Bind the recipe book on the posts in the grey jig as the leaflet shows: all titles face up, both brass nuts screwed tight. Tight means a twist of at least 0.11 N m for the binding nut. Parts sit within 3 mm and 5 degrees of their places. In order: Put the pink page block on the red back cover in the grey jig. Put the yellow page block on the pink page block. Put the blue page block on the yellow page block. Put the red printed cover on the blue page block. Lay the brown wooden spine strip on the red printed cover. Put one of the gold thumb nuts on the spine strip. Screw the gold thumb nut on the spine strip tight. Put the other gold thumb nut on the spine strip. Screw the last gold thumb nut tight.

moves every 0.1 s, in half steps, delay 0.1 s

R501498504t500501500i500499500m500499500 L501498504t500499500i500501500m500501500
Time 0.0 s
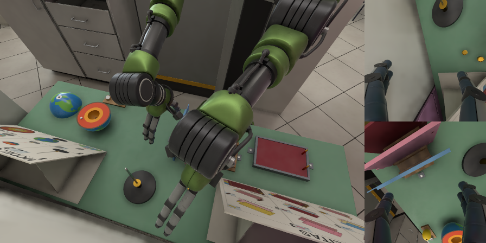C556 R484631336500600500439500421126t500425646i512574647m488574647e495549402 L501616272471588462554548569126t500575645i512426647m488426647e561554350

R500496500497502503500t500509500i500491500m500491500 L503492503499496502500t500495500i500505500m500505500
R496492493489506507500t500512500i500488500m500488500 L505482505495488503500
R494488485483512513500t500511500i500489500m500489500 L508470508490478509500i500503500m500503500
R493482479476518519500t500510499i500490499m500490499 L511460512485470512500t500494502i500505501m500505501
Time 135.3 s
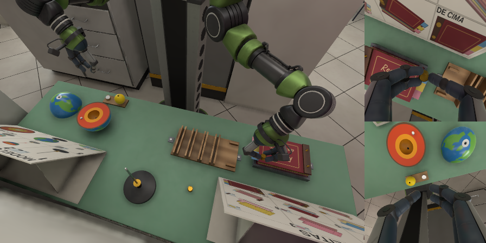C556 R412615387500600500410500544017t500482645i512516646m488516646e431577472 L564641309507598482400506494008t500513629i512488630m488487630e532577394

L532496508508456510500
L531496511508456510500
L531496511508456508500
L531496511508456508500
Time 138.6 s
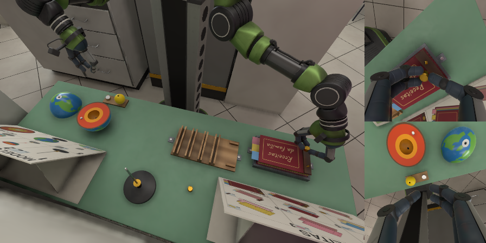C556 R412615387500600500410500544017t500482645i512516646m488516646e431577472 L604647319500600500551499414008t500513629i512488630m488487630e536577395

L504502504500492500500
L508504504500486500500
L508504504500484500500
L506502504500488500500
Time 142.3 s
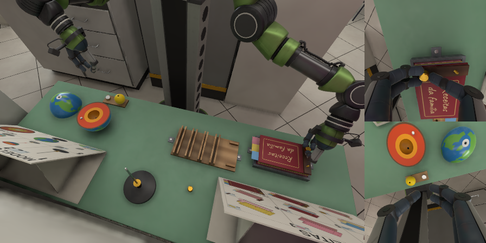C556 R412615387500600500410500544017t500482645i512516646m488516646e431577471 L608651320500600501448501415008t500514630i512489630m488488630e552571386

L496498504500622502500
L496498506500622502500
L496498506500622502500
L498498506500622502500
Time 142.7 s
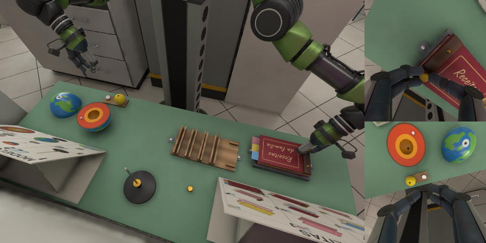C556 R412615387500600500410500544017t500482645i512516646m488516646e431577472 L608651320501600500407501464008t500514630i512489630m488488630e562564376

L498496506500622502500t500493496m500503498
L498496508500622502500
L498498508500622500500
L500498508500624500500
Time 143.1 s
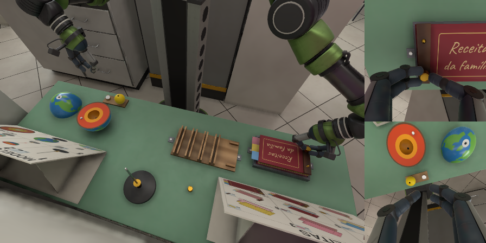C556 R412615387500600500410500544017t500482645i512516646m488516646e431577472 L608651321500600500411500546008t500514630i512488630m488488630e568556366

L502498506500624500500
L502498506502622500500
L502498506502622500500
L504498504500622498500
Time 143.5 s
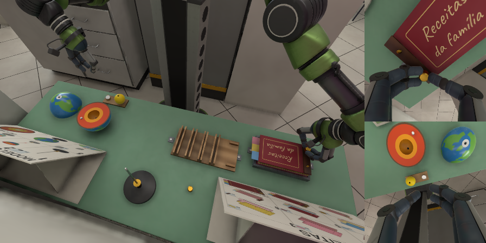C556 R412615387500600500410500544017t500482645i512516646m488516646e431577472 L608651321500600500467500594008t500513629i512488630m488487630e563557363

L504500504500622498500
L504500504500622498500
L504500502500622498500
L504500502500624498500
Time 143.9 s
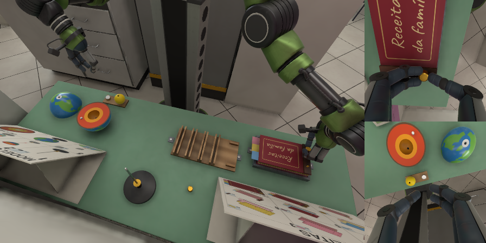C556 R412615387500600500410500544017t500482645i512516646m488516646e431577472 L608651321500600500531500595008t500513629i512487630m488487630e553565370

L504500502498624498500
L502500500498624498500
L502500500498624498500
L502500500498622498500
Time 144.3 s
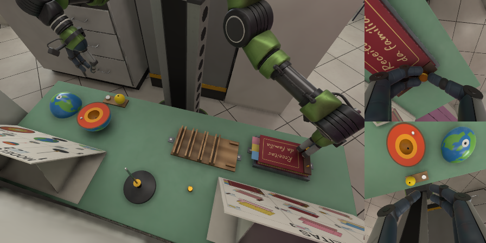C556 R412615387500600500410500544017t500482645i512516646m488516646e431577472 L609651321499600500588500548008t500513629i512487630m488486630e544572381

L500500500498618500500
L500500500496614500500
L500500500496596498500
L498500502494572498500t500496498i500504499m500505499
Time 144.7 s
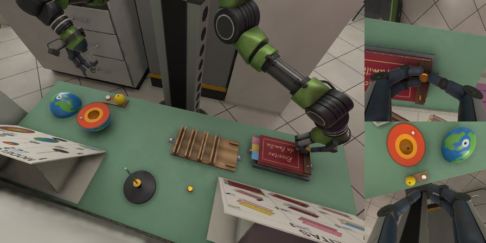C556 R412615387500600500410500544017t500482645i512516646m488516646e431577472 L609651321499600502595502468008t500513629i512488630m488486630e539575390

L498500502496542498500t500498499i500502500m500502500
Lt500501500i500499500m500499500
L500498502496492500500t500502500i500498500m500498500
L500496502496470500500t500503500i500496500m500496500
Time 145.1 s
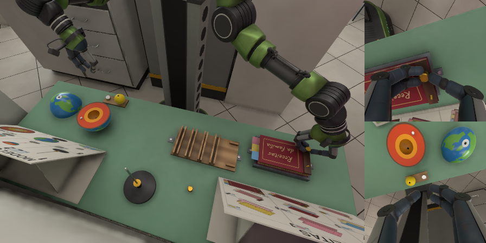C556 R412615387500600500410500544017t500482645i512516646m488516646e431577471 L608651321500600501580500440008t500514629i512489630m488487630e538576393

L498496502498440500500t500504500i500495500m500495500
L498496502500412500500t500507500i500493500m500493500
L500496502500390500500t500505500m500496500
L502496502500378498500
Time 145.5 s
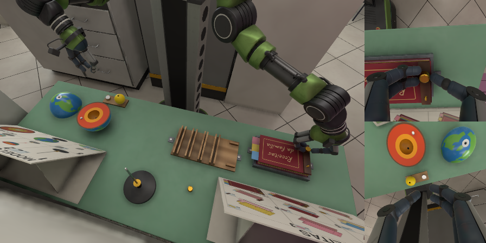C556 R412615387500600500410500544017t500482645i512516646m488516646e431577472 L608651321499600500594501466018t500518630i512484630m488482630e538576391

L502496502500370498500
L502496502502368498500m500500501
L500496502502366498500
L498494502502366500500
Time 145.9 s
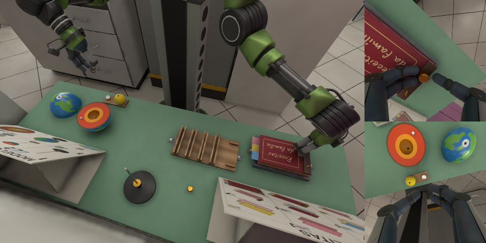C556 R412615387500600500410500544017t500482645i512516646m488516646e431577472 L608652321500600499591500541024t500521630i512480630m488480630e544572381

L498494502502366500500
L498494504502368502500
L496496504502368502500
L496496504500368502500
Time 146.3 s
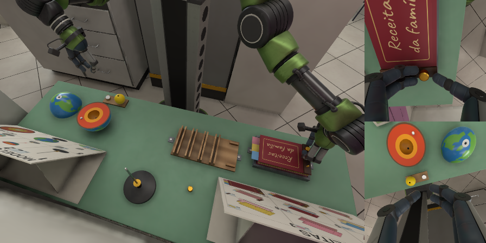C556 R412615387500600500410500544017t500482645i512516646m488516646e431577472 L608651321501600500533500594024t500521630i512480630m488479631e554564369

L496496502500366502500
L496494502500366502500
L496494502498366504500
L496496502498366504500
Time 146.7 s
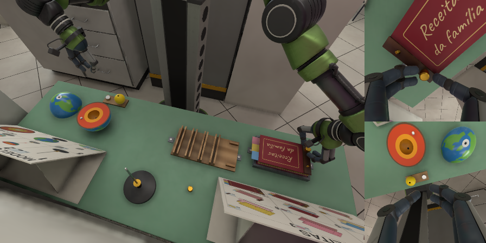C556 R412615387500600500410500544017t500482645i512516646m488516646e431577472 L608652321502600501455500589024t500521630i512480630m488479631e564556363

L498496500498366502500
L498496498498366502500
L498496498498366502500
L496498500496366502500
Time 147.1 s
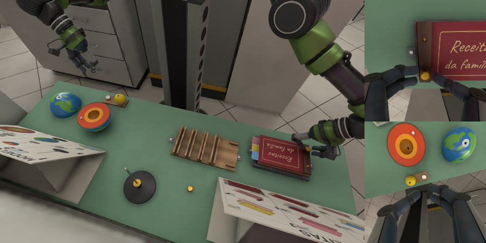C556 R412615387500600500410500544017t500482645i512516646m488516646e431577472 L608651321501600502404501528024t500521630i512480630m488479631e568557368

L498498500496366500500
L498498500496366500500
L500496498496366500500
L500498498496366500500
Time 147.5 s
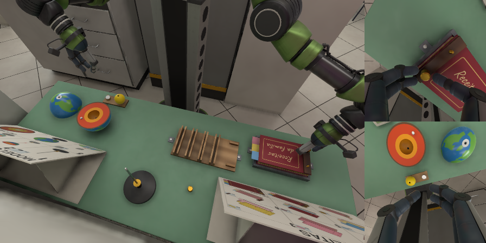C556 R412615387500600500410500544017t500482645i512516646m488516646e431577472 L608651321500600502409501459024t500521630i512480630m488479631e560566380

L500498498498366498500
L500498500498366498500
L500498500498370496500
L502498500496376496500
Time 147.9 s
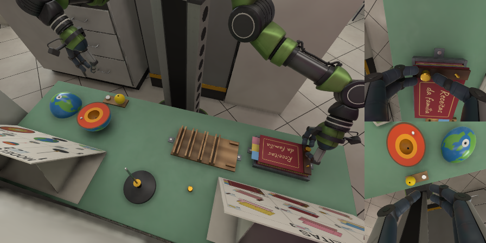C556 R412615387500600500410500544017t500482645i512516646m488516646e431577471 L608652321499600502478502403024t500521630i512480630m488479631e548573389

L502498498496388496500
L502498498496410496500
L502498498498436496500t500495500i500504501m500505500
L502498500498464498500
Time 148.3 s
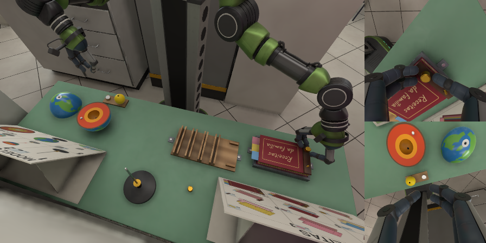C556 R412615387500600500410500544017t500482645i512516646m488516646e431577472 L608652321499600500545501411024t500521629i512480630m488479631e540576394

Lt500495500i500505500m500505500
L498498502t500495500i500505500m500505500
Lt500495500i500505500m500505500
Lt500495500i500505500m500505500
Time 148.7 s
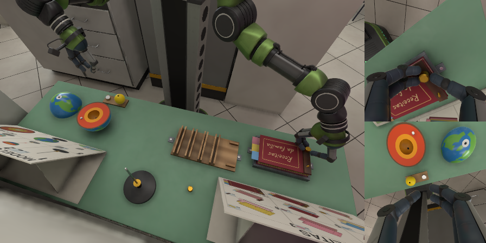C556 R412615387500600500410500544017t500482645i512516646m488516646e431577472 L608652320500600499558500419014t500516629i512485631m488485631e539576394

Lt500501500i500505500m500501500
Lt500499499i500501499m500501499
L500498502500504500500t500497498i500502499m500503498
L500498502500518500500t500494497i500502498m500504498
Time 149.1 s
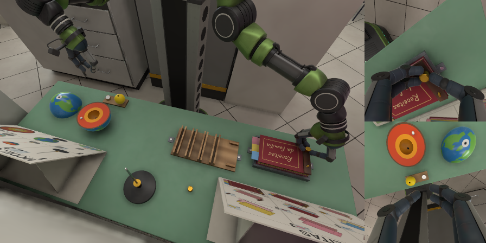C556 R412615387500600500410500544017t500482645i512516646m488516646e431577471 L608652320500600499558500419010t500515630i512489631m488487631e538576394

L500498502500540500500
L498498502500572500500i500503498
L498496500500598500500t500495497m500504498
L498496500498612500500t500494497
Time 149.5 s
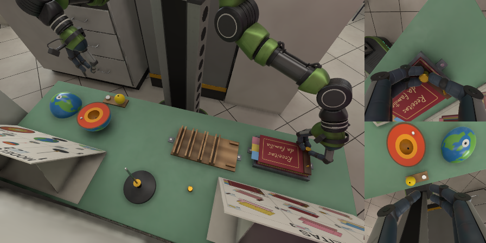C556 R412615387500600500410500544017t500482645i512516646m488516646e431577471 L608652320500600501532501405008t500513629i512489630m488488631e540576393

L496496502496616500500i500504498m500504498
L496496502496616502500
L496496502498618502500
L496494504498618502500
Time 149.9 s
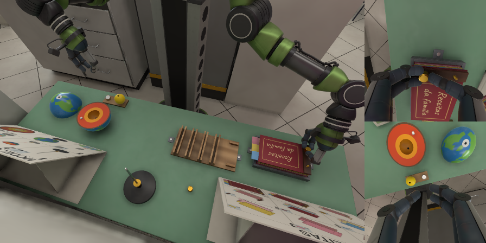C556 R412615387500600500410500544017t500482645i512516646m488516646e431577471 L608652320500600500464501407007t500513629i512489630m488488631e548573389

L496494504498618502500
L498494506500616502500
L498494506500616502500
L498494506500616502500
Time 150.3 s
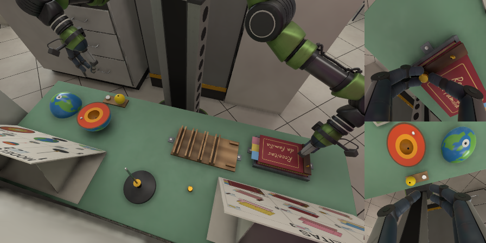C556 R412615387500600500410500544017t500482645i512516646m488516646e431577472 L608652320500600500411500454007t500513629i512489630m488488631e559567381

L498494508500616500500
L498494508500616500500
L500494508502616500500
L500494508502616500500
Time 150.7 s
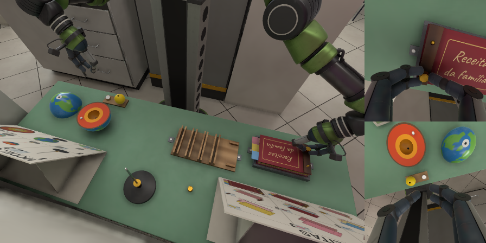C556 R412615387500600500410500544017t500482645i512516646m488516646e431577472 L607652321500600499403501523007t500513629i512489631m488488631e566559371

L500494506502616500500
L500494506500616500500
L502496506500616500500
L502496506500616500500
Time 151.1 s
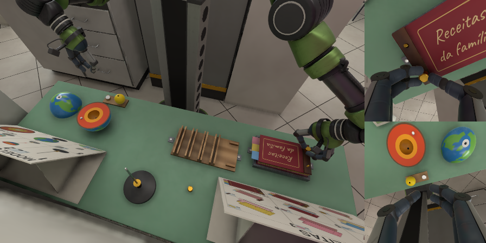C556 R412615387500600500410500544017t500482645i512516646m488516646e431577472 L608652321500600500441500581007t500513629i512488631m488488631e567555363

L502496504502616500500
L502496504502616500500
L502496504500616500500
L504496502500616498500
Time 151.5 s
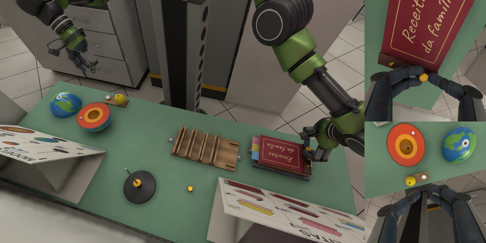C556 R412615387500600500410500544017t500482645i512516646m488516646e431577472 L608652321500600500500500600007t500512629i512488631m488488631e559560365

L504496502500616498500
L502496502500616498500
L502496502498616500500
L502496500498616500500
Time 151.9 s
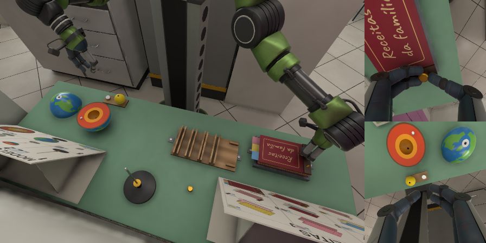C556 R412615387500600500410500544017t500482645i512516646m488516646e431577472 L609652321500600500572500570007t500512629i512488631m488488631e549568374

L502496500498616500500
L500496500498616498500
L500496500498616498500
L498498500498618498500
